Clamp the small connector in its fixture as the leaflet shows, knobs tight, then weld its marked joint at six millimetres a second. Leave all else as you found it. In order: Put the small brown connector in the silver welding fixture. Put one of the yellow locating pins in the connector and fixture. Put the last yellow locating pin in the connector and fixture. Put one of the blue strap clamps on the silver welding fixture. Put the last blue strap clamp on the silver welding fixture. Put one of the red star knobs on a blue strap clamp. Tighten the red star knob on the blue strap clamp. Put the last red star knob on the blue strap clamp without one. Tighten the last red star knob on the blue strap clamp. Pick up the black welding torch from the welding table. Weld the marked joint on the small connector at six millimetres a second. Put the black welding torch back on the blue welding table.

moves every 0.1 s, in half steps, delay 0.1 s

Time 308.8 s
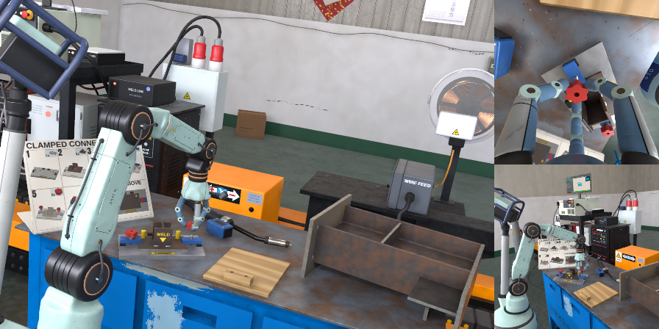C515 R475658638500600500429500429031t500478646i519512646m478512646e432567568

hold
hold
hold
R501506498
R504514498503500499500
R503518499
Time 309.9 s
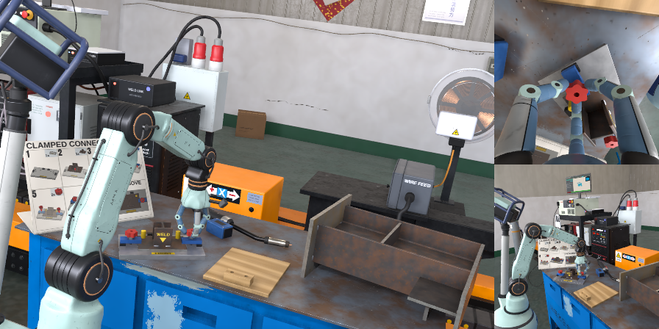C515 R476663638500600502429501429031t500477647i519511646m478512646e432567569

R500504500
hold
R498504499500506500500
R498504499500546500500t499510496m515492494
R499504497500588500500
R499504497500606500500
R498504499499610502500t499510496i488496495m514492494
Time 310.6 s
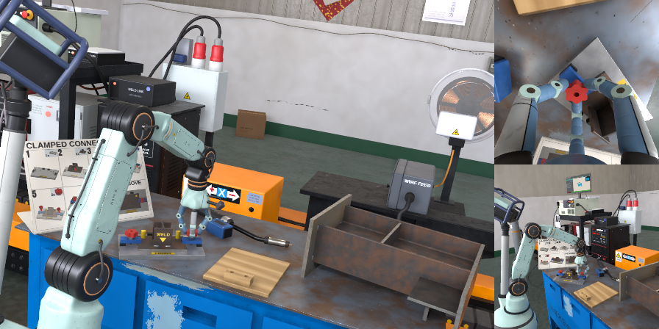C515 R475663638501600502406502466030t500477647i520510646m479512646e432567569

R498504499499612502500
R498504499500614500500
R498504499500612500500
R497504501499610502500
R497504501499612502500
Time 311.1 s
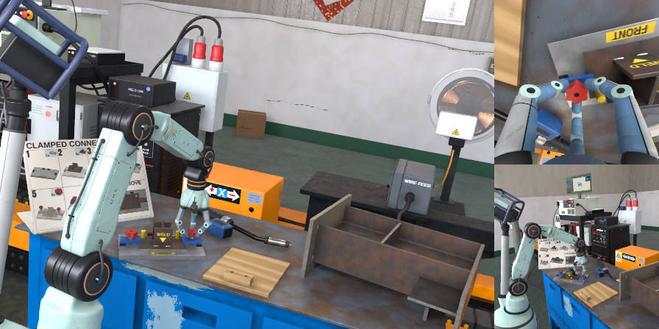C515 R475663638501600500430501572030t500478646i520511646m479513646e432567569

R497504501500614500500
R497504501500614500500
R497504501499610502500t499510496m513491493
R497504501499612502500
R499504502500612500500
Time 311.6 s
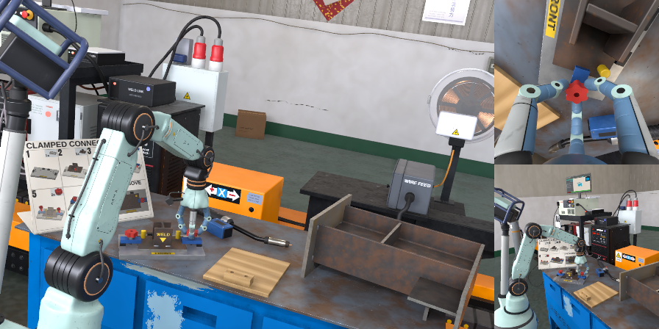C515 R475664638501600499527501596030t500478646i520511646m479513646e432568570

R499504502500612500500
R499504502500612500500
R499502502499612502500
R500502500500612500500
R502504501500612500500
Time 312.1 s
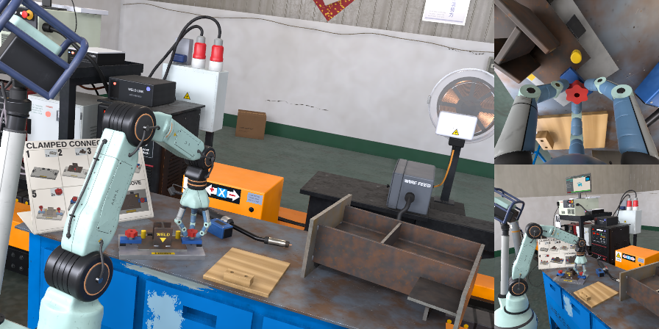C515 R475664638499600499594501534030t500478646i520511646m479513646e433568571

R502502501500612500500t499509496i488497495m514490493
R502502501500612500500
R500504500500612500500
R501502498500614500500t499510496m513491494
R501502498500612500500
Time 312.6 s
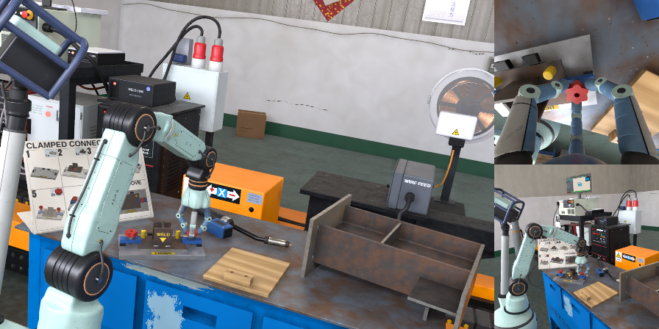C515 R475664638499600500570501428031t500478646i520512646m479512645e433568571

R501502498500612500500m514490494
R501502498500612500500
R501502498500614500500
R499502497500604500500t499507498i491497497m510493496
R499504497500562500500t500502499i497499499m504498499
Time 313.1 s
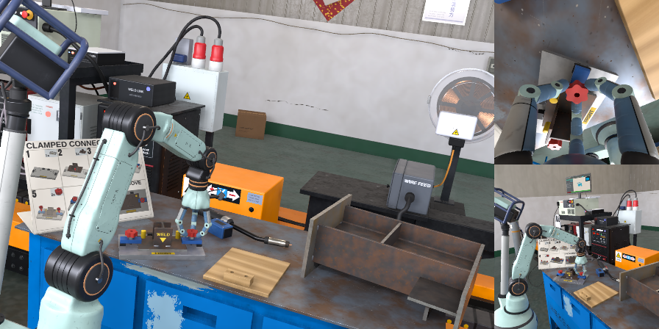C515 R476664638499600501475501403031t500478646i520511646m479512646e433568570

Rt500499500i501501500m499501500
R498502499500500500500t500497500i503502500m497502500
R498502499500488500500t500496500i504503500m495502500
R498502499500450500500t500491499i507505500m492504500
R498500499500412500500t500492500i506504501m496502501
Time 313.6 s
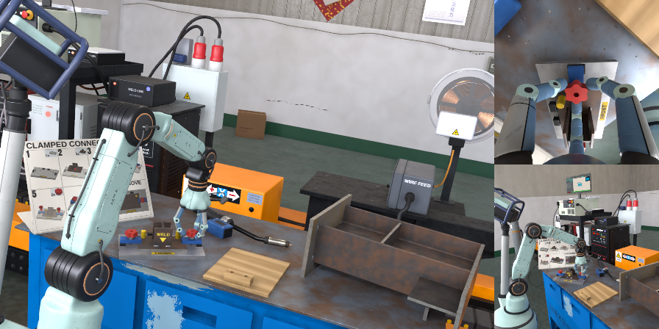C515 R475664638499600502475501403039t500473646i524513646m475514646e432567570

R499500502500394500500t500495500
R502500501500390500500
R500500500500388500500
R500500500500390500500m500501500
R500500500500390500500
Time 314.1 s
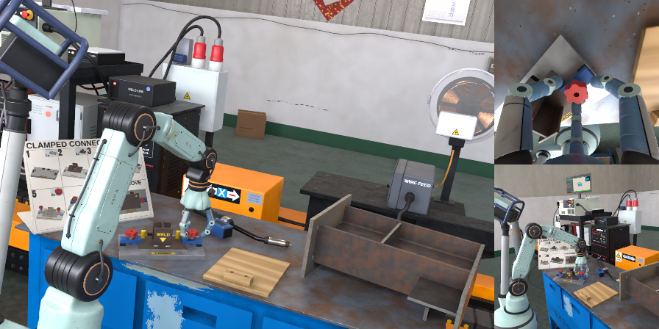C515 R475664638499600500568501427050t500467646i528516647m472516647e433568570

R500500500500392500500
R500500500500392500500
R500500500500390500500
R500500500500390500500
R500500500500392500500
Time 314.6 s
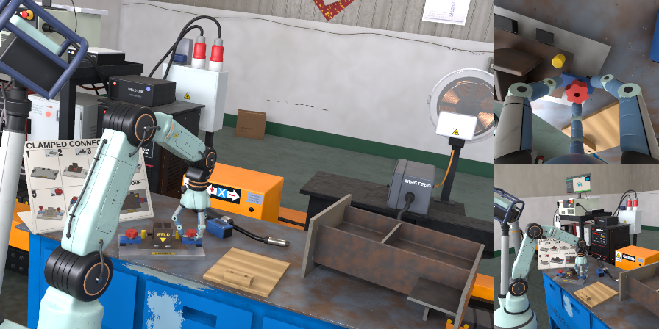C515 R475664638499600499598501522050t500467646i528516647m472517647e433568571

R500500500500390500500
R499500502500390500500
R499500502500390500500
R500500500500388500500
R500500500500390500500
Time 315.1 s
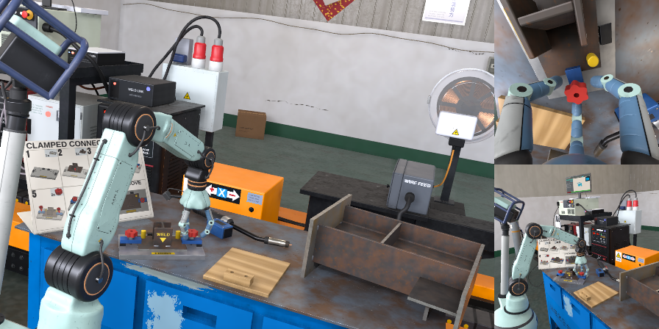C515 R475664638501600499530501595050t500467646i528516647m472517647e433568570

R500500500500392500500
R500500500500392500500
R501500498500390500500
R498500499500390500500
R500500500500390500500
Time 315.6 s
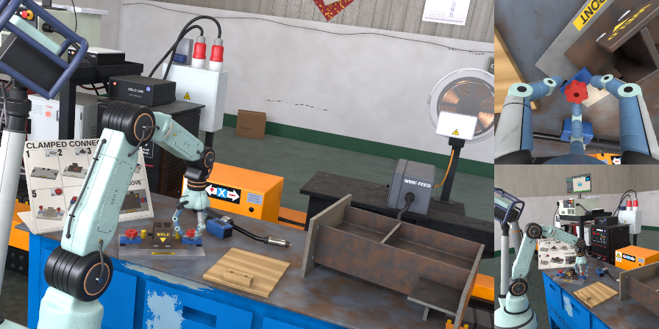C515 R475664638501600500426501567050t500467646i528516647m472517647e432567570

R500500500500390500500
R500500500500390500500
R500500500501392498500
R500500500501390498500
R500500500500390500500
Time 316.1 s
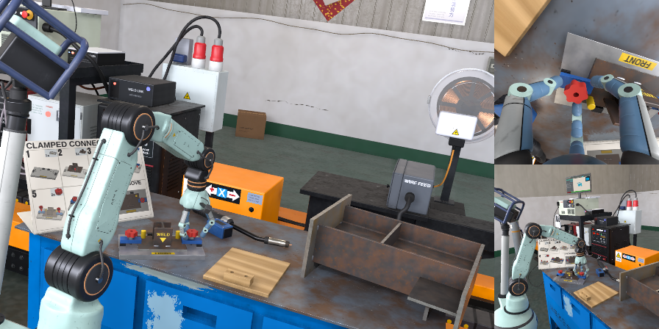C515 R475664638501600501405501469050t500467646i528516647m472517647e432567569

R500500500500398500500
R500500500500436500500
R500500500500478500500
hold
hold
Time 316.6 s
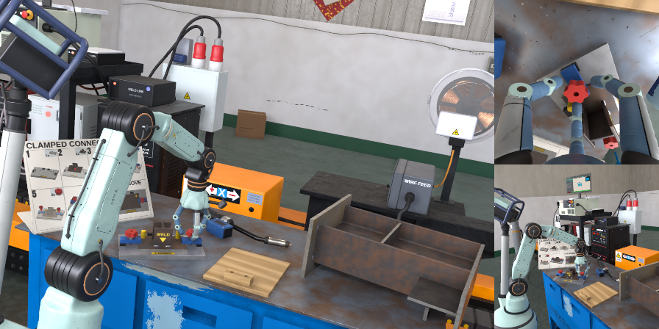C515 R475664638500600501430501428050t500467646i528516647m472517647e432567570

R503496499500500500500t500505500i495497500m505496500
R504494500t500511500i490494500m511493500
R502496501t500511500i490494500
R500498500500508500500t500501500i498499499m502499499
R500500500500548500500t500502499i495497498m506497497
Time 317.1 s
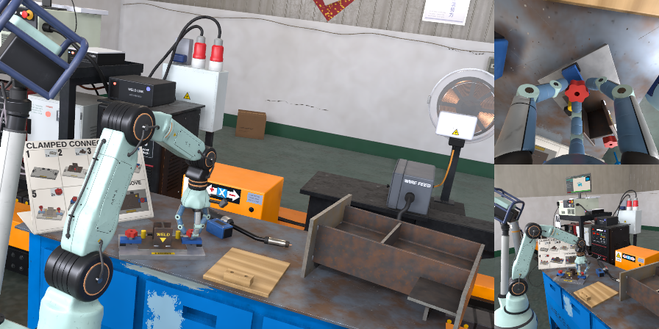C515 R475663638500600502429501430033t500476647i522512647m478513648e432567569

R500500500500588500500t500505497i491496495m510494495
R500500500500608500500t500507497i490495496m510493495
R500500500500610500500t500506497i490495495m510493495
R502500501500610500500t500507497i489495495m511492494
R502500501500610500500i488495495
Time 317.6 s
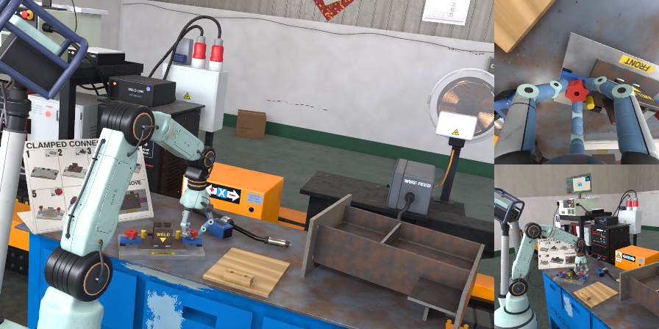C515 R475664638501600501401501516030t500477645i521511645m481513646e432567569

R502498501500612500500
R502498501500610500500m511491495
R502498501500612500500
R502498501500610500500i487495495m510491495
R502500501500612500500
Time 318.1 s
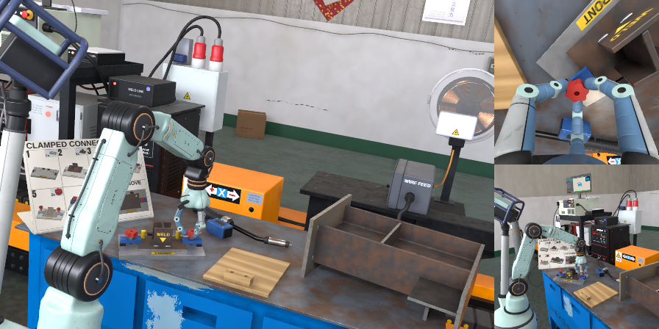C515 R475663638502600499465501594030t500477645i521510646m481513646e432568570

R500500500500610500500
R500498500500612500500
R503498499500610500500
R503500499500610500500
R500500500500612500500
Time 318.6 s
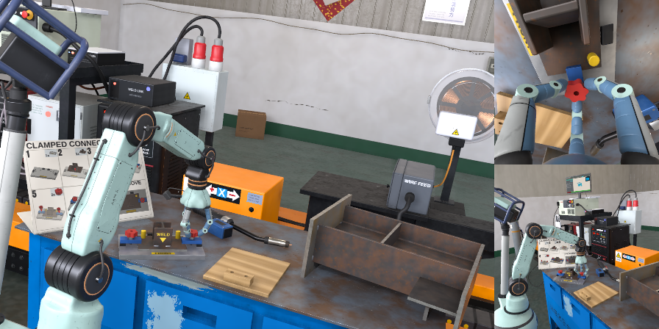C515 R475664638500600498572501570030t500476645i521510646m481512646e433568571

R500498500502612501500
R501498498502610501500
R501500498500612500500i488497495
R500500500500610500500
R500498500500610500500
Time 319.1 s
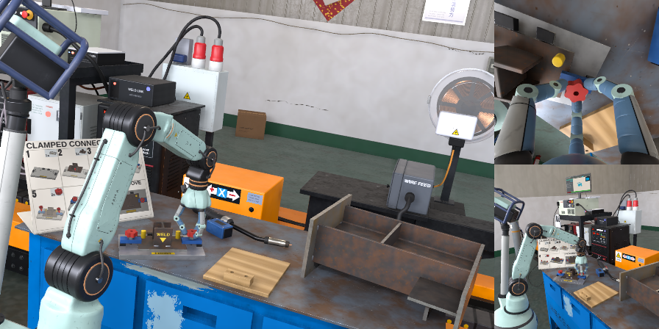C515 R475664638499600499599501483030t500476645i520510646m480512646e433568571

R500498500500610500500
R500500500500612500500
R500500500500612500500
R500498500500610500500
R500498500500610500500
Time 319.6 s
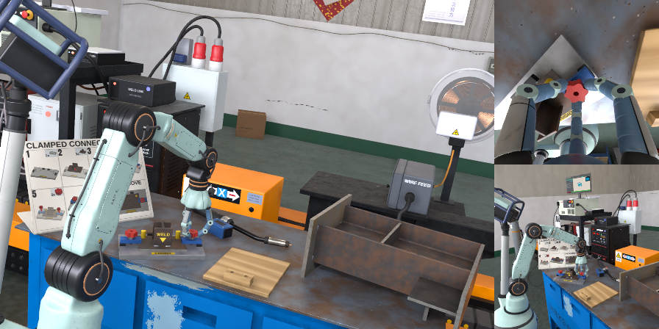C515 R475664638499600501525501403030t500476645i520511645m480512646e433568570

R500500500500612500500
R500500500500604500500t500506498i492497497m509494496
R500498500500562500500t500502500i497499499m503498499
Rt500499500i501500500m499500500
R502500501500500500500t500497500i503502500m497501500
